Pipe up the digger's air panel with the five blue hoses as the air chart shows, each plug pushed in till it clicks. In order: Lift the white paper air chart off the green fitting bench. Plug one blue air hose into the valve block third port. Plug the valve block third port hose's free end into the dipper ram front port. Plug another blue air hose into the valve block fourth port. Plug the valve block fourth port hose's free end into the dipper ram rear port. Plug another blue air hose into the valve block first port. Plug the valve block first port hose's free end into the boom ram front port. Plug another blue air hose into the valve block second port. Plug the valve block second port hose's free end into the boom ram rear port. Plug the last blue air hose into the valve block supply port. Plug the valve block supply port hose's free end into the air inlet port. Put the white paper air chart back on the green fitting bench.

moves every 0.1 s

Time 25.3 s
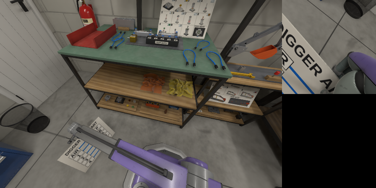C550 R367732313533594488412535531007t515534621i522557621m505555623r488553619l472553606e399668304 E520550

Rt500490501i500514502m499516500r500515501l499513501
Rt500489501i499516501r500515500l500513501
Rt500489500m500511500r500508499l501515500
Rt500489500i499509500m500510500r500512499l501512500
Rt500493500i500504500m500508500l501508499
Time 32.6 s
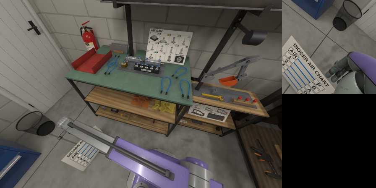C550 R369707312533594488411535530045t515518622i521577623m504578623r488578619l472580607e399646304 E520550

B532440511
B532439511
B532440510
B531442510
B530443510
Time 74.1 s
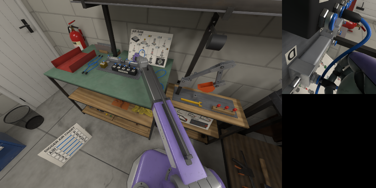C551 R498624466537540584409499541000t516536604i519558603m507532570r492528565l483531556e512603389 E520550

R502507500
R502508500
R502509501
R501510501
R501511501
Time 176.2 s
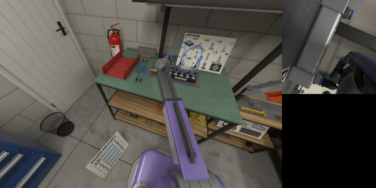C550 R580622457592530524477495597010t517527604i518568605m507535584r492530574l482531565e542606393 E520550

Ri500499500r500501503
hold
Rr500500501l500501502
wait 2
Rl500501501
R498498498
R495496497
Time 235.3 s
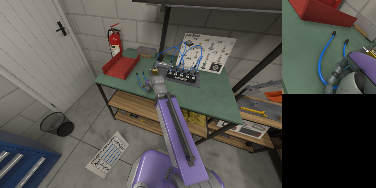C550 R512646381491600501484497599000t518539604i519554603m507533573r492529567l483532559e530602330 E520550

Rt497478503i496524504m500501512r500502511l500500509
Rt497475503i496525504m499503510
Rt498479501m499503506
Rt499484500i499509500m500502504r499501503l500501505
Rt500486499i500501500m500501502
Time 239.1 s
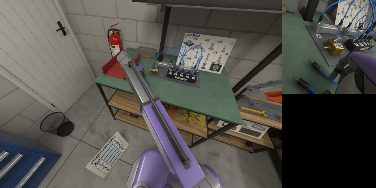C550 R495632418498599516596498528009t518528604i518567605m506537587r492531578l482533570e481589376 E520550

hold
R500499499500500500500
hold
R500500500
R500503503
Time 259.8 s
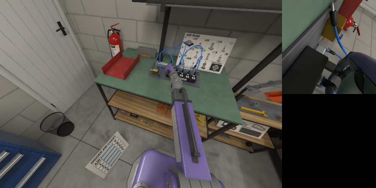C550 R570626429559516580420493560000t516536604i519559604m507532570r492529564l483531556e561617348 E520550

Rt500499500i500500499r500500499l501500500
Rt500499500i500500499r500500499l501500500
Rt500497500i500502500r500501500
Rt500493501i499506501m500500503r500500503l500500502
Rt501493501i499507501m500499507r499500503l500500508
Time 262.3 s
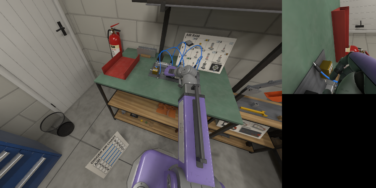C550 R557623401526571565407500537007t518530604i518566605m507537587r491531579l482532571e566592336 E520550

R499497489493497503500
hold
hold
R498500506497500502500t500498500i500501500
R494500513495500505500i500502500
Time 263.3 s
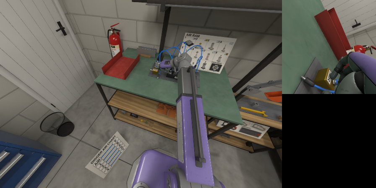C550 R546626419505591541408488538009t518528604i518568605m507537587r491531579l482532571e567588364 E520550

R492501517493499506500
hold
R499498501500500501500
hold
R501499499
R501500498
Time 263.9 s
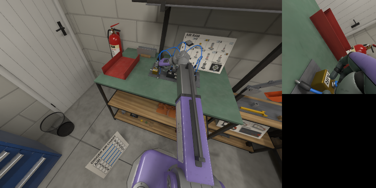C550 R544626422501593537408486538009t518528604i518568605m507537587r491531579l482532571e568588372 E520550

R499503498501501500500
R498509497502501499500
R496517495503501498500
R494523494504502498500
R495524496504503498500
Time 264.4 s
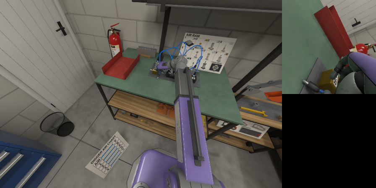C550 R543633420504591540409486539009t518528604i518568605m507537587r491531579l482532571e565595368 E520550

R497521498503502498500
R500515502502501499500
R501511504
R502507504
R501503503
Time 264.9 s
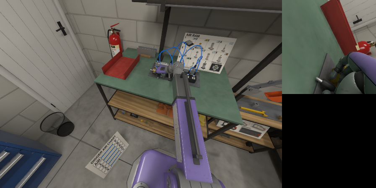C550 R542642422506590543410487541009t518528604i518568605m507537587r491531579l482532571e563602367 E520550

R501500501
hold
hold
hold
hold
hold
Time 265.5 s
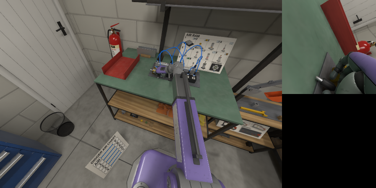C550 R542642422506590543410487541009t518528604i518568605m507537587r491531579l482532571e563602368 E520550

hold
hold
Rt500502500i500499500
Rt500505500i501495500
hold
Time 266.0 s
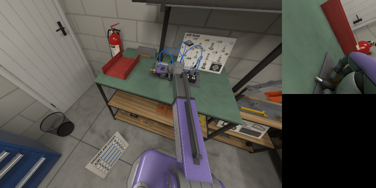C550 R542642422506590543410487541005t518531604i518565605m507537587r491531579l482532571e563602368 E520550

Ri500495500
Ri500495499
Rt500501500i501495499
Rt500502500i501495499
Rt500499499i500499499
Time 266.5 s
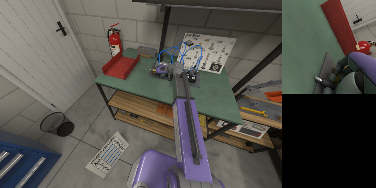C550 R542642422506590543410487541000t518533605i519559605m507537587r491531579l482532571e563602368 E520550

Rt501507495i501493495m500499497r500499497l501500498
Rt502515491i503487490m500498496r500499496l501499496
Rt502520489i504483488m500498496r500499496l502499496
Rt502518490m500498496r500499496l502499496
Rt502519489i504482487m500498496r500499496l502500496
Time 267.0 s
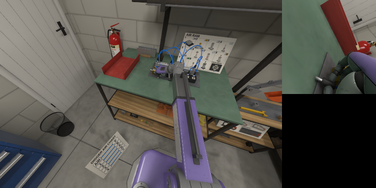C550 R542642422506590543410487541000t518536603i519558603m507534582r491530574l483531565e563602368 E520550

Rm500498496r500499496l501499496
Rm500499496r500499496l501499496
Rm500499496r500499496l500499496
R500498499m500499496r500499496
R500495499m500499496r500499496
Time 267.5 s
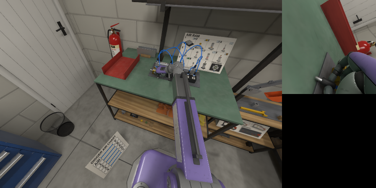C550 R542642422506590543410487541000t518536604i519558604m507532576r492528569l483530559e563602368 E520550

R500491498m500499496r500500496l500501499
R500486495500503497500
R500482491499507492500m500500497r500500497l500501499
R500482487499513486500
R502482487501518481500m500501498r500500497
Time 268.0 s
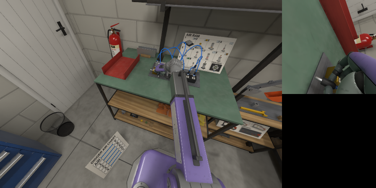C550 R543635418526588540415501553000t518536604i519558604m507532571r492528565l483531557e556595363 E520550

R503481494506521477500
R504480502510522476500
R501476511516519476500
R497471519521516476500
R492471526523511478500
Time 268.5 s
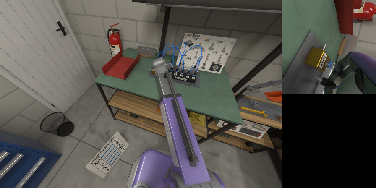C550 R545621424571557541443513581000t518536604i519558604m507532570r492528565l483531557e532591357 E520550

R487475532523506480500
R485484534521502483500
R487494532518499487500
R492504523512497491500
R497510514507497495500
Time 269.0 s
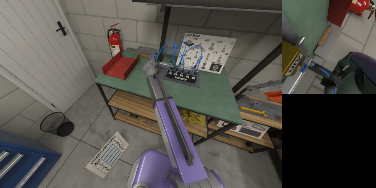C550 R539616440582524552446501584000t518536604i519558603m507532570r492528565l483531557e520602366 E520550

R500510507
R502507503
R502503500
hold
hold
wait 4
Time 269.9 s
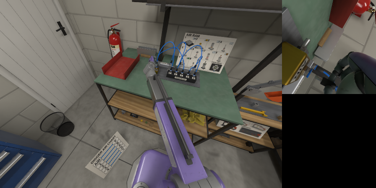C550 R540619441581523553445500584000t518536604i519558603m507532570r492528565l483531557e520606367 E520550

R501501499502501500500
R502504499505501501500
R501506499504500501500
R501506499502500501500t503519487i504482487
R501505499
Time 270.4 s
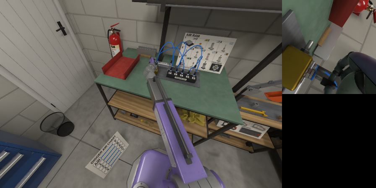C550 R540622441581521554446495584000t518536604i519558604m507532570r492528565l483531557e520610367 E520550

R501504499
hold
R501501500
hold
hold
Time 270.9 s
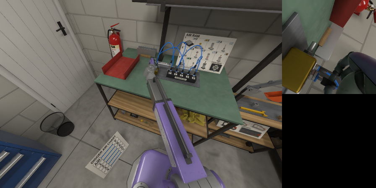C550 R540623441581521554446495584000t518536604i519558604m507532570r492528565l483531557e521611367 E520550

hold
hold
R501502499
R501504499
R501505499
R502505499
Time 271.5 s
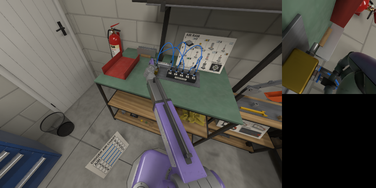C550 R540624441581521554446494584000t518536604i519558604m507532570r492528565l483531557e521612367 E520550

R502506499
R501506499
R501507500
R502507500
R502506500
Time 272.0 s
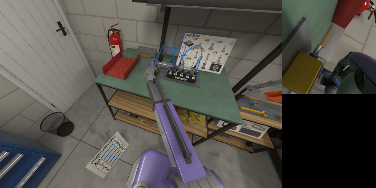C550 R540626441581521554446494584000t517537603i519559604m507532570r492528565l483531557e521614367 E520550

R501506500
R501506500
Rt504518488i505481485
R501502500
R501498500
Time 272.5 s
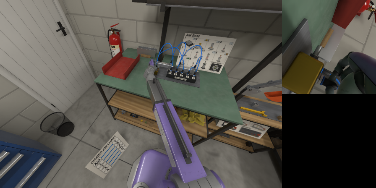C550 R540626442581522554446494584000t516537603i519558604m507532570r492528565l483531557e520614367 E520550

R501497500
R501497500
R501497500
hold
hold
R501499499
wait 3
Rt502511493i503488492
Rt500502499i500498499r500500499
Rt500499500i500501500r500500501
Rr499500500
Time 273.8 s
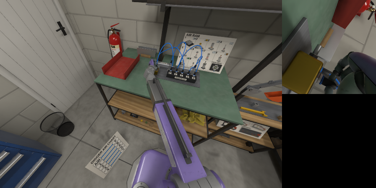C550 R540626441582521554446495584000t517536604i519560604m507532570r492528565l483531557e521614366 E520550

Rt500499500r500500499
Rt500499500i500500499r500500499
Rt500496499i499503500
Rt500491501i499508501m500502505r500500503l500500502
Rt501491501i499508501m500502507r500499505l500499506
Rt500497500i499504501m500502511r500502509l500500507
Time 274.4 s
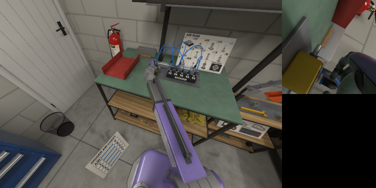C550 R540626441582521554446495584010t517526605i518568605m507534576r492528569l483530560e521614367 E520550

Rm499501509l500501510
Ri500499500m499502505r500501504
Rt500501500m500501503r499501503l500501503
Rm500501503r499501502l500501502
Rl500501502
Rm500501503r500501501l500501502
R499498499l500500502
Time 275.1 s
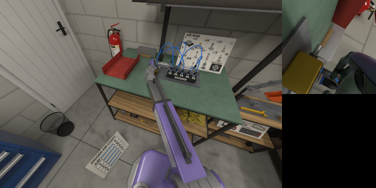C550 R540626441582521554446495584009t517528604i517568605m506536585r491531578l482532569e521614367 E520550

R497496497l500500502
R493494495
R488493491
R484490488
R479486484
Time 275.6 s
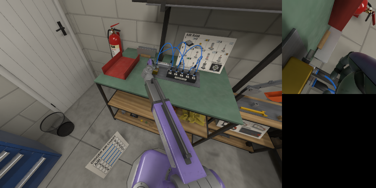C550 R535623438581521554446495584009t517528604i517568605m507536586r491532578l482532570e516611364 E520550

R474482482
R471477480
R471475480
R473476481
R478481484
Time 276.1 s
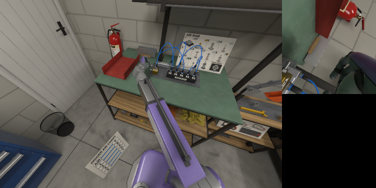C550 R520611428581521554446495584009t517528604i517568605m507536586r491532578l482532570e504602355 E520550

R485486488
R492491493
R497495497
hold
hold
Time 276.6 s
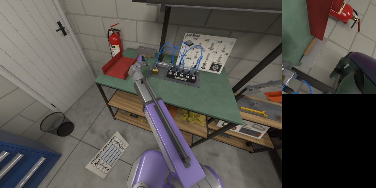C550 R515607425582521554446495584009t517528604i517568605m507536586r491532578l482532570e500599352 E520550

hold
Rt501498503i500503504m500501503
Rt501490510i498512511m499506514r499502510l500501504
Rt502479516i500524514m497530531r497518532l498509519
Rt498470514i503528509m498551533r496550542l493532533
Rt497473507i504522502m499552520r497565529l490556526
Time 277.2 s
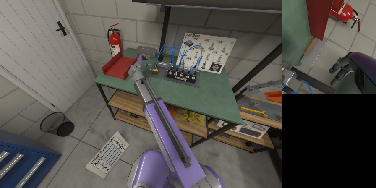C550 R515607425582521554446495584069t517502622i518596620m504575622r488564619l476551599e500599352 E520550

Rt499484501i504512499m500539505r499552509l493556509
Rt501492500m500522499l496537496
Rt500497500m500510499r500511497l500514495
R500499499t498502500i500499500m500499499r500503498l501501500
R496501497500499501500t498506500i500496501m500493500r500498499l501495502
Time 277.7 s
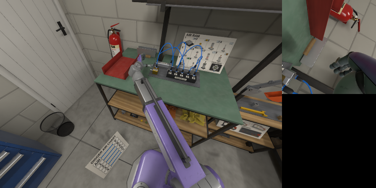C550 R515608425581521554446495584093t516492622i521603619m504602623r487604619l472597601e500599352 E520550

R490503493499499502500t499509500i500493502m500490500r500493500l500492503
R480507486498498503500t499510500i500491503m500489500r500491500l500492503
R470510480497498505500t500511500i500493502m500489500r500490500
R462513474496497507500t500511500i500494502m500489500r500489500l501497502
R457516469495497508500t500510500i500493501m500489500r500489500l500496502
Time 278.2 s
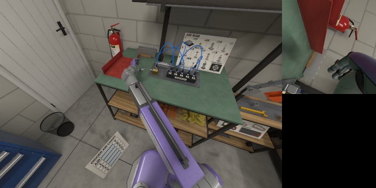C550 R499614415577531556443494582065t515508622i521592622m504585623r487588620l472588605e491600345 E520550

R456517466494497507500t500508500i500491501m500489500r500489500l500494502
R457517465494496507500t500506500i500489500m500490500r500489500l500492502
R458517463494496507500t500505500i500489500m500495500r500490500l501490502
R459517461493497507500t500505500i500489500m500496500r500495500l501496501
R460518460492497507500t500506500i500494500m500498500r500497500l500496501
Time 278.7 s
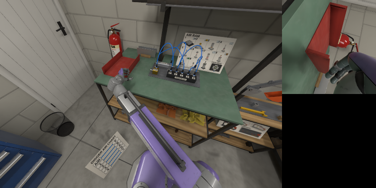C550 R475624396568546557438495578041t515518622i521575623m504573623r487575620l473577607e477602329 E520550

R461519461492496507500t500501500i500499500m500499500
R462522464492496507500t501508498i500494499m500496499
R461524468491496507500t500498500i500498500m500500501
R460527471490496507500t499501500m500501500
R460529472490496508500t500507499i500499500m500499500
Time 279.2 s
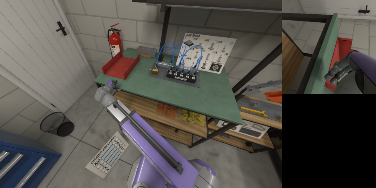C550 R453638377557563553432499574036t515521622i521572623m504572623r487573620l472575608e465606316 E520550

R460531471490496508500t500502500i500501500m500501500
R461530470490496507500
R462529469490497507500
R463529467489497507500
R465528466489497506500
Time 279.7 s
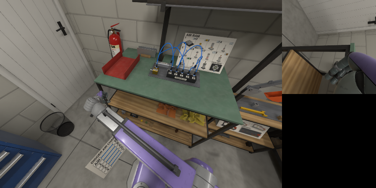C550 R431655360545578543428504569035t515523622i521573623m504573623r487573620l472575608e452613308 E520550

R466529464489497505500
R467529462489497505500
R469528461489497505500
R470527459488498505500
R471526458488498505500
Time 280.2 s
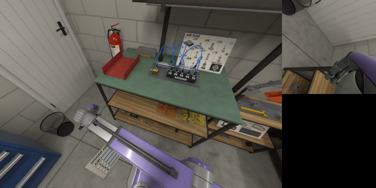C550 R413671338537589528424511564035t515523622i521573623m504573623r487573620l472575608e441621298 E520550

R473527457488498504500
R476528457488498503500
R479532460487498502500
R482537463486498502500
R487542468484498502500
